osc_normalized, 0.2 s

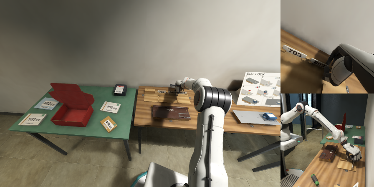R 869 114 12, 9 4 -100, 98 14 9, 0, tips 24 51 155, 26 82 157, 8 62 105, -14 57 94, -30 55 85. Base. Camera 20 186 741, 67 25 -69, 35 -94 0

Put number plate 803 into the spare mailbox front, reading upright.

[0.002, 0.003, -0.017, 0.000, 0.000, 0.000, 1.00, 0.000, 0.011, -0.006, -0.001, -0.028, -0.005, 0.000, 0.000, 0.000, 0.000, 0.000, 0.000, 0.000, 0.000, 0.000, 0.000, 0.000, 0.000]
